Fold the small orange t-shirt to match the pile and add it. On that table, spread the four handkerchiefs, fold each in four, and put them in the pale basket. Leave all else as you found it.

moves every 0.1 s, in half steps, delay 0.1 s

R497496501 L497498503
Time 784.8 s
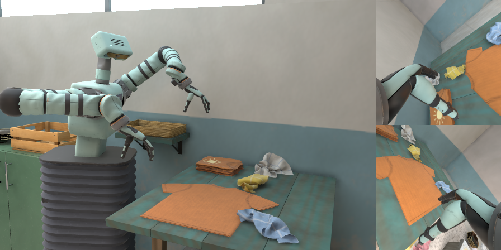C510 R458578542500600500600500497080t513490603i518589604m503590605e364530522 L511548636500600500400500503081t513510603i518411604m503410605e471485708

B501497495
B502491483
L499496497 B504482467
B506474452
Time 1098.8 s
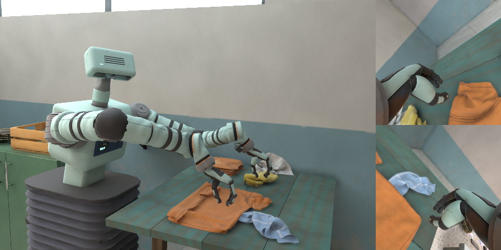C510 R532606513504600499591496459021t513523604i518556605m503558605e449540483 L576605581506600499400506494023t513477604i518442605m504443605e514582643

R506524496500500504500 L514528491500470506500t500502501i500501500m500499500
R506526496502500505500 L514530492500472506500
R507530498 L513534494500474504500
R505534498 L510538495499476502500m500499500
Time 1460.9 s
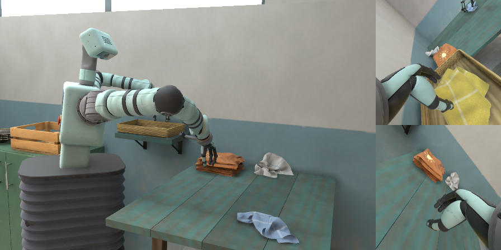C510 R524598598500600500559500581031t513518605i518561605m503561606e486525515 L464573734500600500405500531058t512496605i518426606m504426606e370519740

hold
hold
L500504500
L502514501500498500500e510500502
L506522500500496500500
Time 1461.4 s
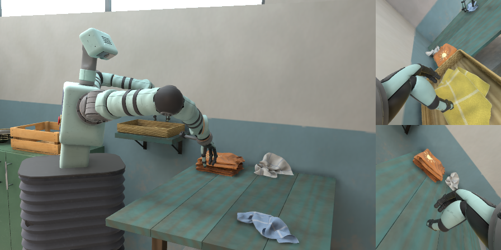C510 R523598598500600500559500580031t513518605i518561605m503561606e486525515 L464575734500600500405500531058t512496605i518426606m504426606e371518740

L508524501501494498500
L506528500500494500500
L504526500500496500500
L502524501500496500500
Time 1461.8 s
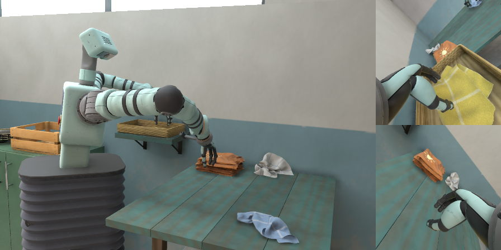C510 R524598598500600500559500580031t513518605i518561605m503561606e486525515 L466581734500600500404500527058t512496605i518426606m504426606e373521741

L501522498500496500500
L501518498
L501518498
L499516497
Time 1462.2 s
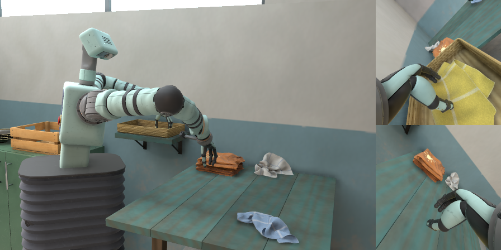C510 R523598598500600500559500581031t513518605i518561605m503561606e486525515 L467586734500600499403500525058t512496605i518426606m504426606e375522741

L498514499
L499510497
L499506497
hold
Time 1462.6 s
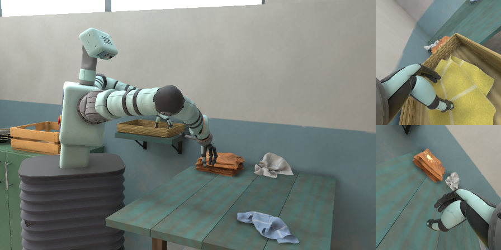C510 R523598598500600500559500581031t513518605i518561605m503561606e486525515 L467589734500600500403500525058t512496605i518426606m504426605e375523742

hold
L498502499t501495500i500503500m500505500
hold
Lm500505500
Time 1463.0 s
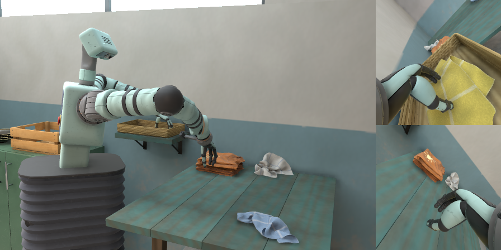C510 R523598598500600500559500581031t513518605i518561605m503561606e486525515 L467590734500600500403500525054t512495604i518427606m504428605e375523742

Lt500495500i500503500m500505500
L498502499500498500500t500495500i500503500m500505500
Lt500495500i500504500m500505500
Lt501495500i500504500m500505500
